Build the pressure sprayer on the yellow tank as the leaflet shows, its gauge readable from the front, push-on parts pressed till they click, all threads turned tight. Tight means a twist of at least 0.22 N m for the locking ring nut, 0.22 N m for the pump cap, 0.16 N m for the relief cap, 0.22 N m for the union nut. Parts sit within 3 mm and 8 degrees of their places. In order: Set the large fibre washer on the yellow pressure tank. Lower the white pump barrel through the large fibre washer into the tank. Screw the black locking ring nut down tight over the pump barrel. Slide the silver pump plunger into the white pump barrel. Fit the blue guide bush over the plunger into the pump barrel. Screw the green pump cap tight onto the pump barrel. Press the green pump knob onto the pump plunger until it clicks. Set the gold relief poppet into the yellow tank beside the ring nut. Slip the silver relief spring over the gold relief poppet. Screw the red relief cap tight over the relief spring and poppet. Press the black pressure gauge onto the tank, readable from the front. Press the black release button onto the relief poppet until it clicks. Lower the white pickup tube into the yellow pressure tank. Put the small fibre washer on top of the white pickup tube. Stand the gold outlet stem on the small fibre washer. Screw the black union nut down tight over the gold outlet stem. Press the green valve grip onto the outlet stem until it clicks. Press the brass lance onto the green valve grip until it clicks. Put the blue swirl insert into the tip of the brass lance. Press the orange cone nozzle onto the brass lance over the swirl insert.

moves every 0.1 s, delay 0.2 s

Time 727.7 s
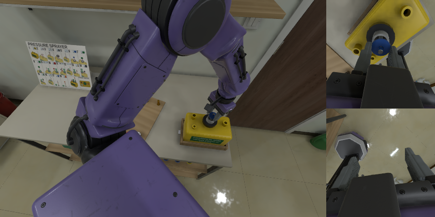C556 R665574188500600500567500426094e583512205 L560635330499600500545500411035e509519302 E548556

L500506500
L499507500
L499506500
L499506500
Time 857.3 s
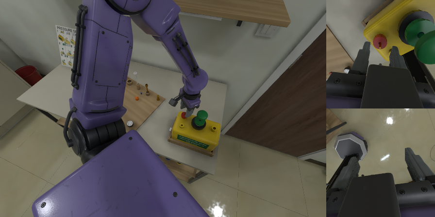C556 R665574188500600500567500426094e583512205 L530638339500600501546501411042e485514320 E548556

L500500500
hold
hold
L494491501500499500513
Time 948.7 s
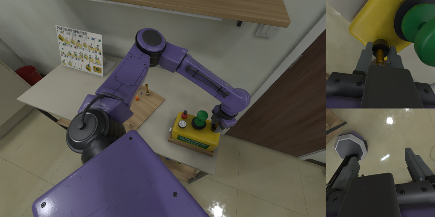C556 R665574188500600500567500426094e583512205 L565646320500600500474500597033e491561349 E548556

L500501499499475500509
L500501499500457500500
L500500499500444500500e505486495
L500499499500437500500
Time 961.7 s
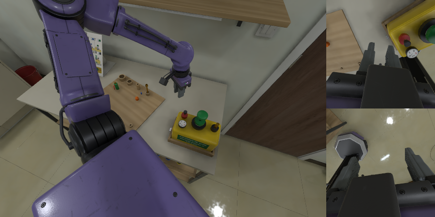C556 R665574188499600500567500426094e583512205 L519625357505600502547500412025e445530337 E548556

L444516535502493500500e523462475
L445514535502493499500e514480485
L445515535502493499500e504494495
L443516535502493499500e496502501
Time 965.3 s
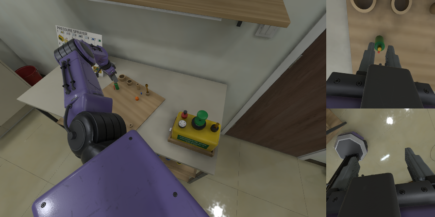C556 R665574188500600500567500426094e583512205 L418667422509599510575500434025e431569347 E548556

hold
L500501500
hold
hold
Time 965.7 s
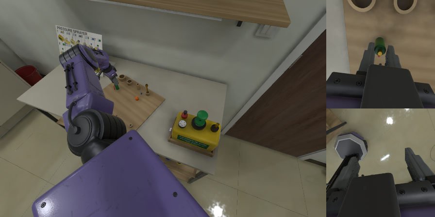C556 R665574188500600499567500426094e583512205 L418672421509599510575500434025e432573347 E548556

L500500500500500500475
hold
hold
hold
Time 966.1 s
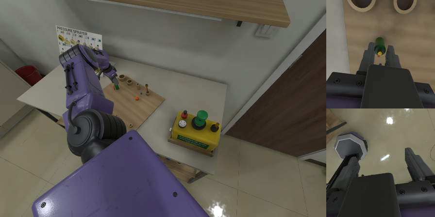C556 R665574188500600500567500426094e583512205 L418672421509599510575500434024e431573347 E548556

hold
hold
Le494502498
L501499500
L502491499500499500500
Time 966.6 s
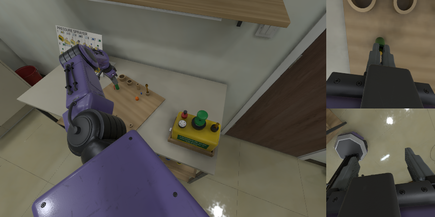C556 R665575188500600500567500426094e583512205 L418672421509599511575500434008e431573347 E548556

L504483498500498500500
L511475495500496500500
L520471489500494500500e502457496
L527468483500491500500
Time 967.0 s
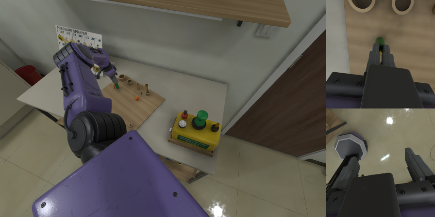C556 R665574188500600499567500426094e583512204 L419668421509599511576500435008e429570345 E548556

L535468477499489500500
L541470473499488500500
L547472470499486500500
L550474469499485500500
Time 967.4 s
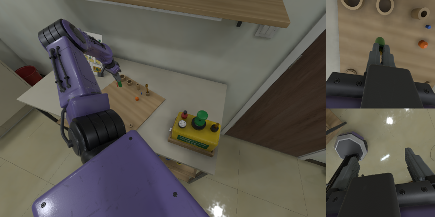C556 R665575188500600499567500426094e583512205 L429658415508599512583500444008e432553344 E548556

L552476468499485500500
L553477468499484500500
L554477469499483499500
L554477469499482499500
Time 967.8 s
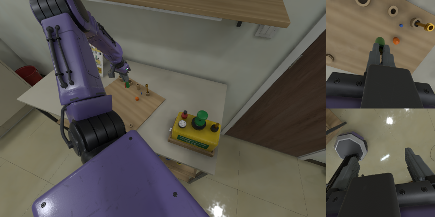C556 R665575188500600499567500426094e583512205 L447648404505599513591501459008e444535340 E548556

L554477469499482500500
L553477468500481500500
L553476468500480500500
L553476468499479500500
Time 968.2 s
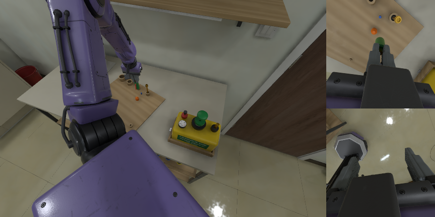C556 R665575188500600499567500426094e583512205 L465640393502599514598500481008e460522333 E548556

L552476468499478500500
L552476468499478499500
L552477468499478499500
L552477468499478499500
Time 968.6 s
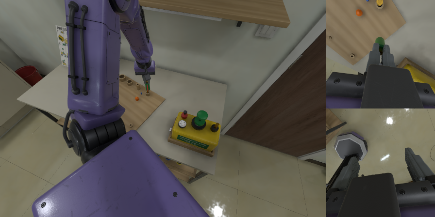C556 R665575188500600499567500426094e583512205 L483631382498599515600501507008e478513322 E548556

L551477467499478500500
L552477466499478500500e531499453
L552478465499479500500e525501455
L552479464499479500500e515500461
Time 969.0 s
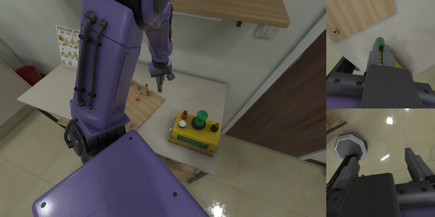C556 R665575188500600499567500426094e583512205 L500622371495599514594500535008e493510305 E548556

L552480463499480500500e506498469
L552481462499480499500e499496477
L552483462499481499500e495496484
L553484461499482499500e495496489
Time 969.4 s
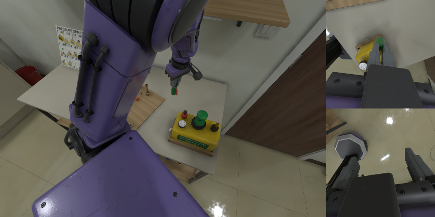C556 R665574188500600499567500426094e583512205 L518614359491599512582500558008e499510290 E548556

L553486460499483500500e495498495
L553487458499484500500e497499500
L552491457499485500500e500500505
L552494456499486500500e504502509
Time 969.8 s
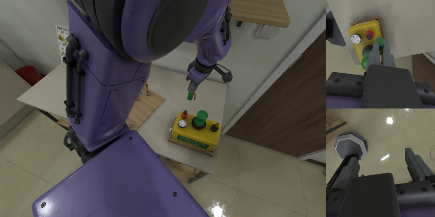C556 R665575188500600499567500426094e583512205 L535608346489599510566499575008e498508284 E548556

L551500456499487499500e508505513
L549505457499488499500e512508515
L541513464499490499500e514510517
L532518471499492499500e517511513
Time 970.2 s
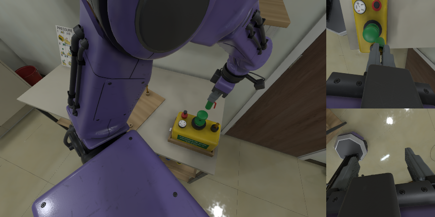C556 R665575188500600499567500426094e583512205 L553606331488599508552499585008e499509286 E548556

L520521482499494499500e516511508
L511520490499495500500e513509503
L504514495500497500500
L501507498
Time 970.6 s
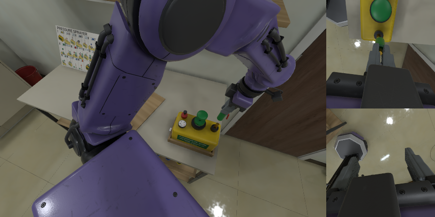C556 R665575188500600500567500426094e583512205 L563612321487599506543500590008e504513290 E548556

hold
hold
hold
hold
hold
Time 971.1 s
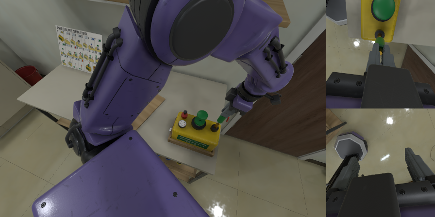C556 R665575188500600500567500426094e583512205 L564615321487599506541500591008e506514290 E548556

hold
L499500500
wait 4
L500502500
L500504500
L500505500
L500505500
L500506500
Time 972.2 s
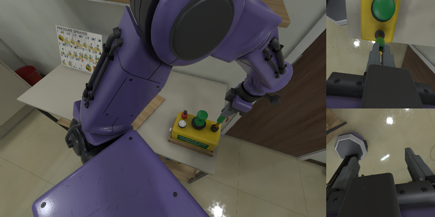C556 R665575188500600500567500426094e583512205 L564616321487599506541500591008e507514290 E548556

L499506500
L499506500499500500500
L500505500
L500505500
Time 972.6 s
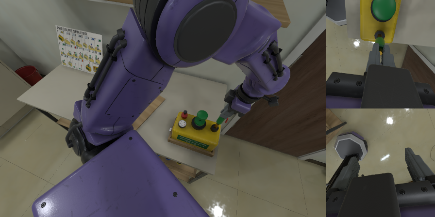C556 R665575188500600500567500426094e583512205 L564618321487599506541500591008e508515291 E548556

L500505500
L500506500
L500506500
L500506500e501502505
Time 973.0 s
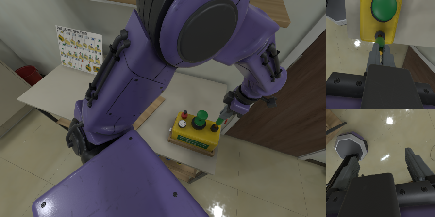C556 R665574188500600500567500426094e583512205 L564620321487599505541501591008e508516291 E548556

L500506500e500501508
L500507500e500501510
L500507500e500502509
L499507500
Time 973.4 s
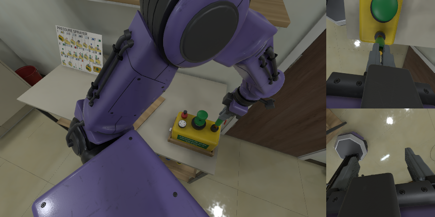C556 R665575188500600500567500426094e583512205 L564622321487599505541501591008e509517293 E548556

L499506500
L500506500
L500506500
L500505500
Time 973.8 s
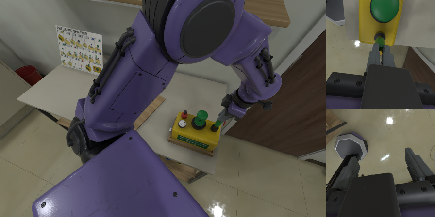C556 R665574188500600499567500426094e583512205 L564624321487599505541501591008e509517295 E548556

hold
L500500500
hold
hold
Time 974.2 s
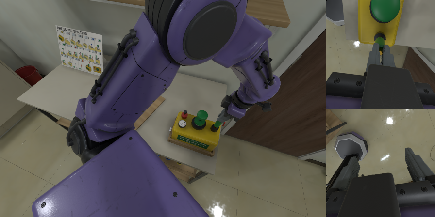C556 R665574188500600500567500426094e583512205 L564625321487599505541500591008e510518295 E548556

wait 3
L499501500
L499503500
L499506500
L499508500
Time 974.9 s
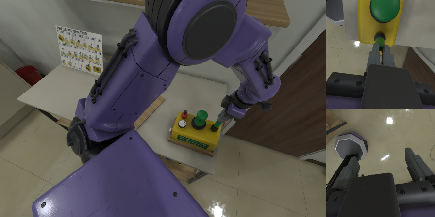C556 R665574188500600500567500426094e583512205 L564625321487599505541501591008e510518295 E548556

L499511500
L500513500
L500515501
L500517501
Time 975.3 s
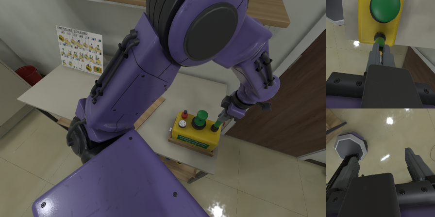C556 R665574188500600500567500426094e583512205 L565626321488599506541500591008e511518296 E548556

L499519500
L499522500
L502502503
L503502503500500500500
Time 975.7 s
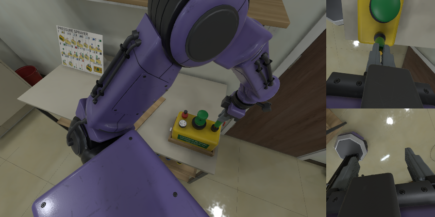C556 R665574188500600500567500426094e584512206 L565626322488599506541499591008e512519297 E548556

L503502503500500500500
hold
hold
hold
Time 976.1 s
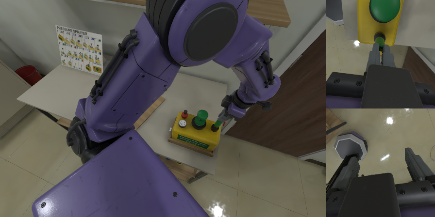C556 R665574188500600499567500426094e583512205 L565625321488599505541500591008e510518295 E548556

hold
hold
L501501501500500500500
hold
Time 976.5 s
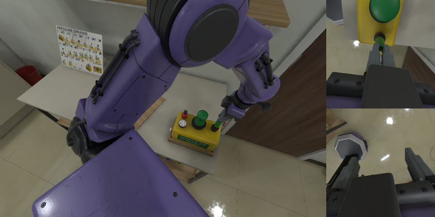C556 R665574188500600500567500426094e583512205 L565626321488599506541500591008e511518295 E548556

hold
hold
L500500500
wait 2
L501500501
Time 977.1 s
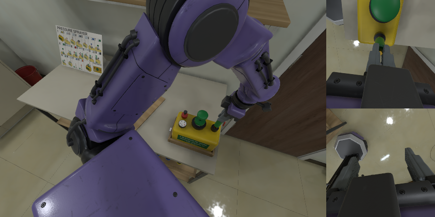C556 R665574188500600500567500426094e583512205 L564626321488599506541500591008e511518295 E548556

L500500500
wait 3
L500500500500500500522
hold
hold
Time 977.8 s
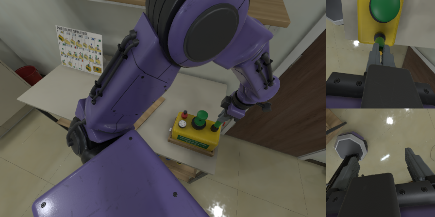C556 R665574188500600500567500426094e583512205 L564626321488599506541500591008e510518294 E548556

hold
hold
L500494501
L501486502
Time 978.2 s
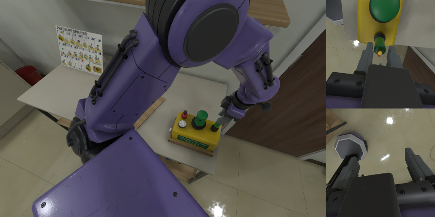C556 R665574188500600500567500426094e583512205 L564626321488599506541500591030e510518294 E548556

L497478507500502500500
L489474513500505500500
L476478523500508499500
L464486534499510499500
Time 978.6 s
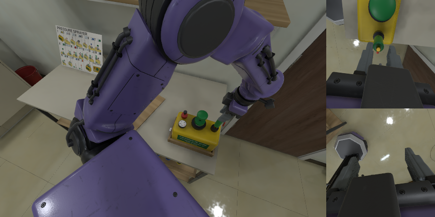C556 R665575188500600500567500426094e583512205 L564621322488599506542499591030e508516294 E548556

L455496541499512499500e467488526
L452504545499514499500
L453511545499516499500
L453514545499517499500
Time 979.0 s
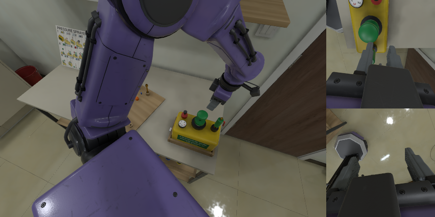C556 R665574188499600500567500426094e583512205 L552616334490599507554499584030e498511299 E548556

L454517544499518499500e469503534
L454519544499519499500e467506536
L455521544499520499500e467510538
L455522544498521499500e466514537
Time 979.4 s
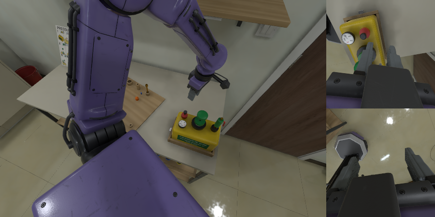C556 R665574188499600500567500426094e583512205 L535621350494600507570499571030e487510311 E548556

L456522544498522499500e464517536
L456523544498522499500e462521534
L455522543499522499500e461523532
L455522543499522499500e460526529
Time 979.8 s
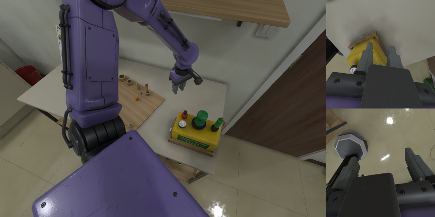C556 R665574188500600500567500426094e583512204 L519629366497600505586500550030e474515324 E548556

L454520544499521500500e460528526
L454520544499520500500e461531523
L454520544499518500500e464533520
L454520543499517500500e467535518
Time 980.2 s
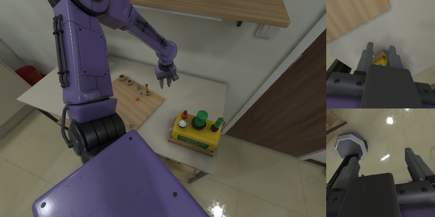C556 R665574188500600500567500426094e583512205 L503637381500600504597499526030e460524336 E548556

L455522543499515500500e471536516
L456524542499514500500e477538516
L462527536499512500500e483537514
L469527529499510501500e489534512
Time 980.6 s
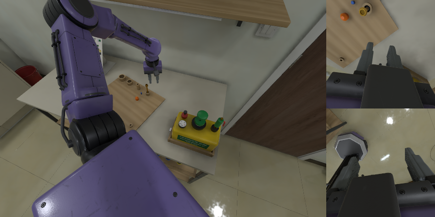C556 R665574188500600500567500426094e583512205 L487644397501600502600499505030e447536342 E548556

L479526520500507501500
L488523512500505501500
L496516506501503500500
L499508502
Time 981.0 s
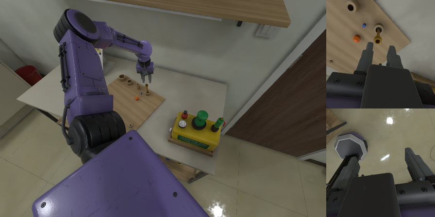C556 R665574188500600500567500426094e583512204 L476654406500600500600500494030e442549347 E548556

hold
L500500500
L500500500500500500500
hold
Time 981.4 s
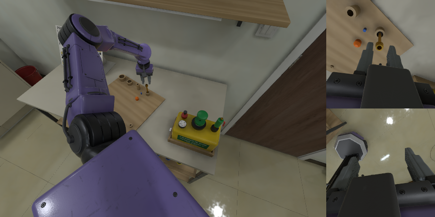C556 R665575188500600500567500426094e583512205 L475657407500600501600500492030e443552348 E548556

hold
L500504499
L499509497
L499514496
L499514497
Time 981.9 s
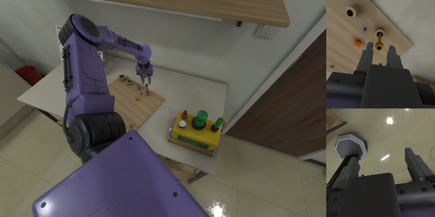C556 R665575188500600499567500426094e583512205 L475658407500600500600500491030e443552348 E548556

L500511499
hold
hold
hold
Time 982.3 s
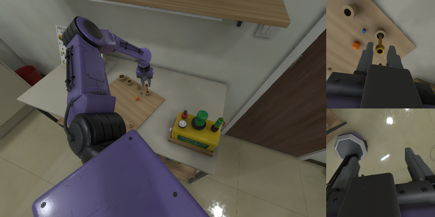C556 R665574188500600499567500426094e583512205 L475663407500600500600500492030e444554349 E548556

L500499499500500500470
hold
hold
hold
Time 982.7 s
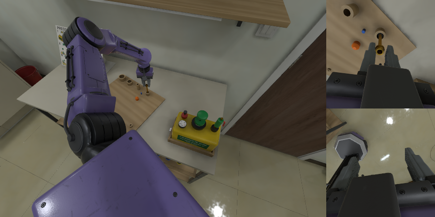C556 R665574188500600500567500426094e583512205 L475663406500600500600500492015e444554349 E548556

hold
L500489500
L500474500
L505460496500502500500e490478489
L512454489500505500500e491473486
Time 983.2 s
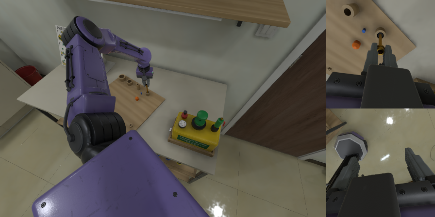C556 R665574188500600499567500426094e583512204 L475661406500600500600500492015e444554349 E548556

L522454479500508500500e495470485
L530457471500510500500e500467484
L536461466500511501500e504468485
L539464463499512501500
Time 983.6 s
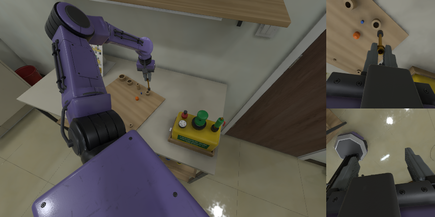C556 R665574188500600499567500426094e583512205 L480645402501600501599499485015e441545345 E548556

L540466462499513500500
L540467461499514500500
L540467460499515500500e507479487
L541467460500516500500e508482488
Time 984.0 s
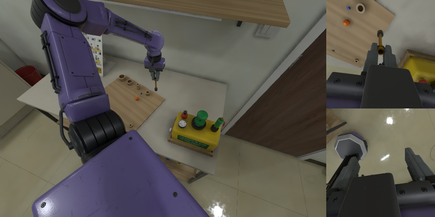C556 R665575188500600499567500426094e583512205 L494632389500600501596500471015e443534339 E548556

L541468460499517500500e508484489
L541468460499517500500e511484489
R500500500 L540469460499518500500e512485490
L541469460500518499500e514486491
